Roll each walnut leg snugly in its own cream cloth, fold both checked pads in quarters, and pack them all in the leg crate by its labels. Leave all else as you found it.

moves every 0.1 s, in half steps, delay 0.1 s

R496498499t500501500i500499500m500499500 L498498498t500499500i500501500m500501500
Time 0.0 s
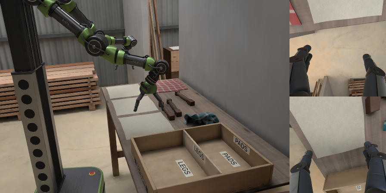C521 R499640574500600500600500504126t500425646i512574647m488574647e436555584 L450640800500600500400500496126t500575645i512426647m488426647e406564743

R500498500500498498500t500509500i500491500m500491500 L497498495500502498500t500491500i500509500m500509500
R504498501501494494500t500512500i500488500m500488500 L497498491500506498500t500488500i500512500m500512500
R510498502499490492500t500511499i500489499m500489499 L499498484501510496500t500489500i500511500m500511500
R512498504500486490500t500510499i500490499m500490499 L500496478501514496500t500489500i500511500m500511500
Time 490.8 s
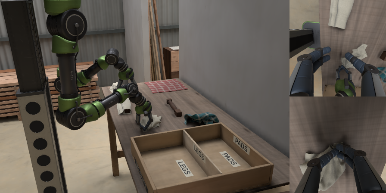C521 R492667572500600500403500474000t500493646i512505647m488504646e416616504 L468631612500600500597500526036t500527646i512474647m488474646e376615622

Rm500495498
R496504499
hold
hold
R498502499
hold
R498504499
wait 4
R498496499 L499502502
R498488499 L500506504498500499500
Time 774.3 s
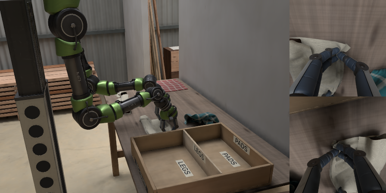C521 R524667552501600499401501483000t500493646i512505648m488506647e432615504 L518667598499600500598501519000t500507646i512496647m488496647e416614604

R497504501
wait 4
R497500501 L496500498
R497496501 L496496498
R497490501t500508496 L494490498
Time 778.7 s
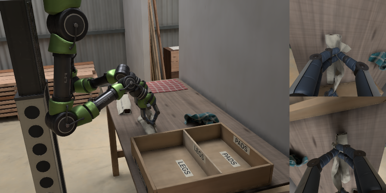C521 R502647547521598504405521478000t500493646i512505648m488506647e411613486 L492645591518598505595481524000t500507646i512496647m488496647e386615610

R471514492506500481500 L471514492506498481500
R473518493506500481500 L473518493506498481500
R475522492505500478500 L474520494505498478500
R475524492505500478500 L474524494505498478500
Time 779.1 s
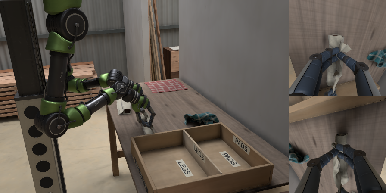C521 R497649546532595507408532479000t500493646i512505648m488506647e405610478 L487648590529595509592469524000t500507646i512496647m488496647e378613615

R476526495504498480500 L474524494504500480500
R478526495504498480500 L476526495506500481500
R479526494504498480500 L478528495506500481500
R481528494506500481500 L481528494506500479500
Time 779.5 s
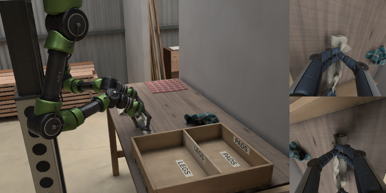C521 R494653545543590509412544479000t500493646i512505648m488506647e402607469 L484652589540591512588458523000t500507646i512496647m488496647e371611621

R483528495506500481500 L481530494506500481500
R484526496505500483500 L483528495505500483500
R488524497504500484500 L486524497504500484500
R492518499503500486500 L490520498503502488500
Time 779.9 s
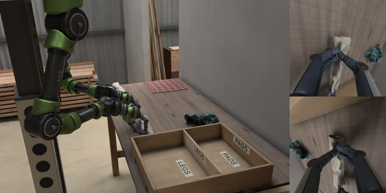C521 R491658544552585511418553481000t500493646i512505648m488506647e403605463 L481657588550585515583448522000t500507646i512496647m488496647e369609627

R494512500 L493514497502502490500
R496506500500498494500
hold
hold
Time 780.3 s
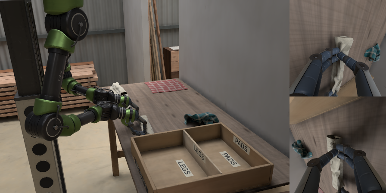C521 R491660544557582512421558481000t500493646i512505648m488506647e405604460 L480659588555582515580443521000t500507646i512496647m488496647e369608629

R498500499500500500500
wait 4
R500502500 L499500502
hold
hold
L500500500
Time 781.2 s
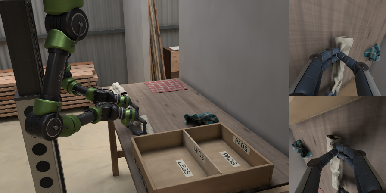C521 R491660544557581513421558481000t500493646i512505648m488506647e405604460 L480659588555582515580443521000t500507646i512496647m488496647e369608629

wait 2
R500496500499500502500 L500496500499500502500
R502494501500500504500 L502494501498500504500
R504488502499502508500 L506488502497498507500
R506484502498502510500 L507482503498498510500
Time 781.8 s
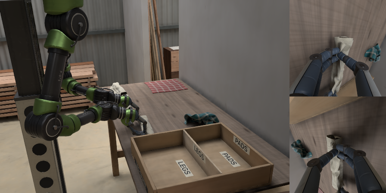C521 R491660544555582512420557481000t500493646i512505648m488506647e405604460 L480659588553583515581445521000t500507646i512496647m488496647e369608629

R507480503497500512500 L509476504497500514500
R509478504497500514500 L513474505496500516500
R511474505496500516500 L516470504495500517500
R513472505495500517500 L517470505495500517500
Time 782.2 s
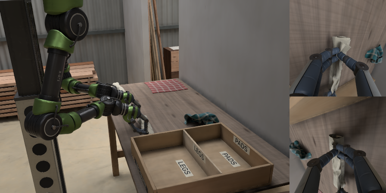C521 R492657544549586511416551480000t500493646i512505648m488506647e403605463 L482655589547587513585452523000t500507646i512496647m488496647e369609626

R515474506496500520500 L519472506494500519500
R516474504496500520500 L521472506494500519500
R517476505496500520500 L523474507496500520500
R519476506494500519500 L525474508496502520500
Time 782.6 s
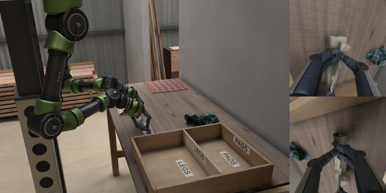C521 R494653545540591508411540480000t500493646i512505648m488506647e402607469 L485651590536593510589462524000t500507646i512496647m488496647e372611620

R520476508494500519500 L525476508496502520500
R520476508496500520500 L527478507494502519500
R523478507496500520500 L529480508494502519500
R523482507496500520500 L529482508494502519500
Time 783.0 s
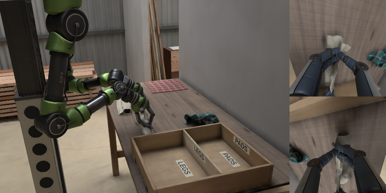C521 R498649546529596506407529479000t500493646i512505648m488506647e405610477 L489647591526596508593473524000t500507646i512496647m488496647e378613614

R525484508494500519500 L530486510495502522500
R525488508494500519500 L530488510495500522500
R525490508497500518500 L532488511496500520500
R525490508497500518500 L533488509494500519500
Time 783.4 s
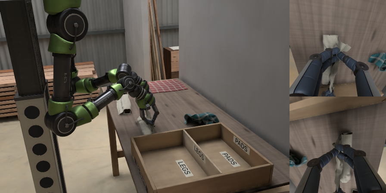C521 R502647547518598503404518478000t500493646i512505648m488506647e410613486 L494645593514599504596486524000t500507646i512496647m488496647e388615609

R525490508497500518500 L527484509496500516500
R522488509495500517500 L521480506497500514500
R517484507 L513476505
R511480505497500507500 L510474502498500506500
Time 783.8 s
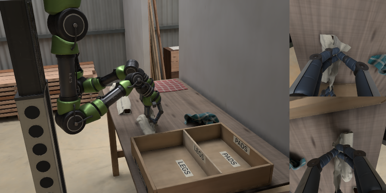C521 R506645549507600501403507478000t500493646i512505648m488506647e418615493 L499642594504600502597495524000t500507646i512496647m488496647e398616606

R508480501 L506476502
R506484500 L502480501499500502500
R502488501499500502500
hold
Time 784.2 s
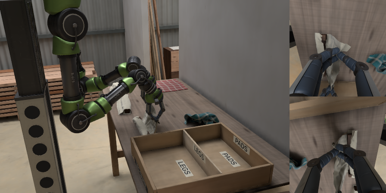C521 R507643549505600500403505478000t500493646i512505648m488506647e422615496 L500639594502600501597497524000t500507646i512496647m488496647e403615605

hold
hold
L498498499
hold
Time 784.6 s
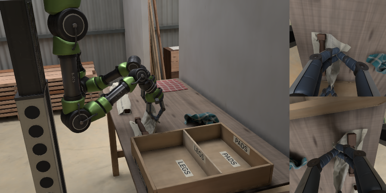C521 R508642549504600500403504478000t500493646i512505648m488506647e422615497 L500638594502600501597497524000t500507646i512496647m488496647e403615605

hold
hold
hold
hold
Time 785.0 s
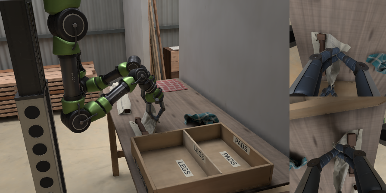C521 R507642549504600500403504478000t500493646i512505648m488506647e422615497 L500638594502600501597497524000t500507646i512496647m488496647e403615605

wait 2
R502502501 L502502501
R506504500 L506504500
R512508503 L514510503
R516512504 L517514505499502502500
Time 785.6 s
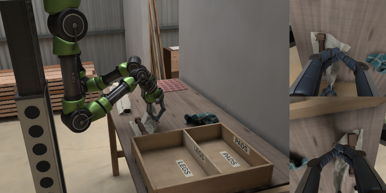C521 R508643549504600500403504478000t500493646i512505648m488506647e423615497 L501639594502600501597497524000t500507646i512496647m488496647e403615605

R521518506502502501500 L524520505
R524522505501502503500 L528524505
R526526506 L530528506499502502500
R526526504499502502500 L529532508
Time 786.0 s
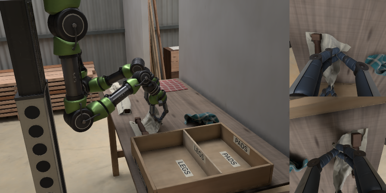C521 R512646550503600500402503478000t500493646i512505648m488506647e425616499 L505643595501600501597499523000t500507646i512496647m488496647e406615605

R526528506 L527532507
R524528505500502500500 L527534507500502500500
R524530505500502500500 L527534507500502500500
R524530505499502502500 L525536508
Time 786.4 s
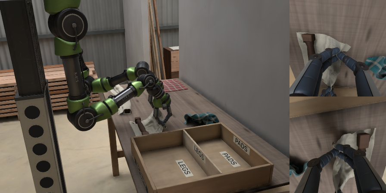C521 R516651551502600500402502479000t500493646i512505648m488506647e428616501 L510648596500600501597500522000t500507646i512496647m488496647e410615604

R522530505499502502500 L523536507499502502500
R520532504 L522538505
R516534502500502500500 L518540503
R513534501500502500500 L514540503500502500500
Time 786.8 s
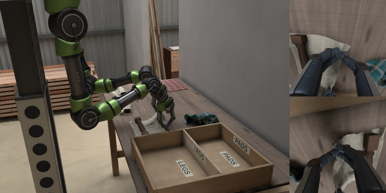C521 R520656552501600499402501480000t500493646i512505648m488506647e431615503 L515655598499600500598501521000t500507646i512496647m488496647e413614604

R509534499 L510540502
R506536500500502500500 L508540501500502500500
R504534500 L506538500500502500500
R503530499500502500500 L504534502
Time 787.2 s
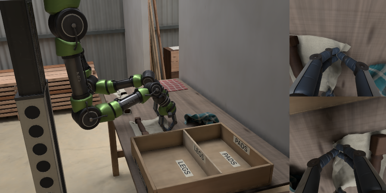C521 R522662552501600499402501481000t500493646i512505648m488506647e432615503 L517662598499600500598501520000t500507646i512496647m488496647e414614604

R501522498 L502526501501502498500
R500516500 L500520500
hold
R498504499
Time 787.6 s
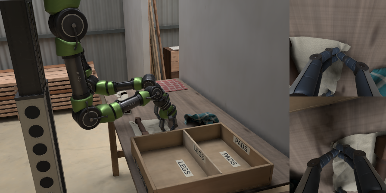C521 R523666552501600499402501482000t500493646i512505648m488506647e432615503 L517666598499600501598501519000t500507646i512496647m488496647e415614604

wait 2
R500500500t500507497i500495497m500495498 Lt500493497i500505497m500506497
Rt500499499i500503499m500502499 L502498501t500501499i500497499m500498499
R504498502t500488500i500513500m500512500 L504498502t500512500i500486500m500487500
R504498502t500483500i500518500m500517500 L506498502t500517500i500482500m500482500
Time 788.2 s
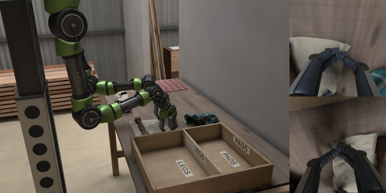C521 R523667552501600499402501482000t500492645i512506647m488507647e432615503 L517667598499600501598501519000t500508645i512494646m488495646e414614604

R506498502t500485500i500515500m500515500 L506500502
R506498502t500492500 L506500502
R506498500 L506500502
R506498500m500501500 L506498502
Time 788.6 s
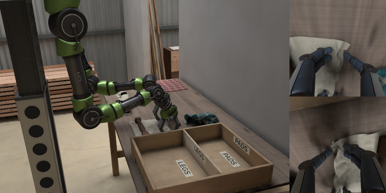C521 R524667553501600499402501482029t500476645i512522647m488522647e433615504 L519667598499600501598501519028t500524645i512478647m488478647e416614604

R506498502 L504498502
R504500502 L502498501
R502500501
L500498500
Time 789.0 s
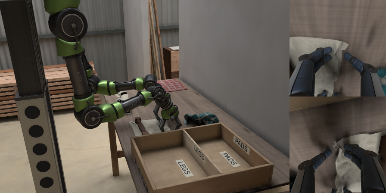C521 R525667553501600499402501482030t500476646i512523647m488523647e434615505 L520667599499600501598501519030t500524645i512477647m488477647e417614604

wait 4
L498498499
hold
hold
R498492499t500502500i500498500m500499500 L496492498t500506500i500494500m500494500
R498484499t500505499i500495499m500496499 L496484498
R496474498t500502500i500498500m500499500 L494474498500498500500
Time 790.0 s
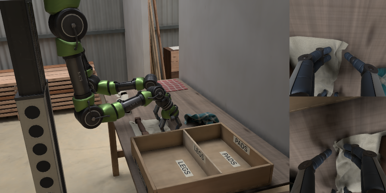C521 R526666553501600499402501482028t500477645i512522647m488523647e434615505 L520666599499600501598501519035t500527645i512475647m488475647e417614604

R497468497500498500500m500499500 L493468495
R492460493 L489464491499496502500i500499500
R487456488500498500500t500499500 L484460485
R476454484500498500500 L475460477
